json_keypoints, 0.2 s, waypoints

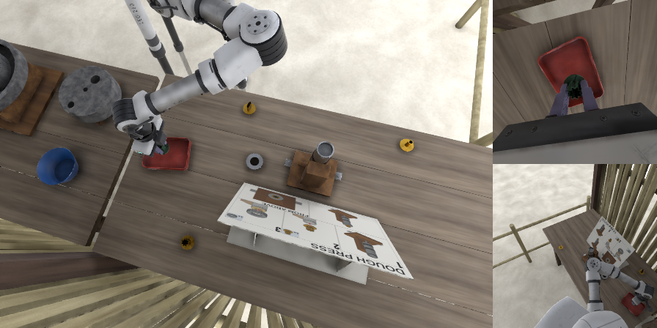R 601 -106 76, -1 0 -100, -93 36 1, 23. Base. Camera 939 178 901, -29 -3 -96, 11 99 -6
{"arm": {"points": [602.9, -105.8, 196.0, 621.6, -113.6, 75.8, 581.2, -98.2, 76.3]}, "base": [0.0, 0.0, 0.000]}

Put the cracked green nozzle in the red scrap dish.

{"arm": {"points": [602.8, -105.9, 189.0, 610.7, -109.4, 68.9, 592.0, -102.3, 69.2]}, "base": [0.0, 0.2, 0.000]}
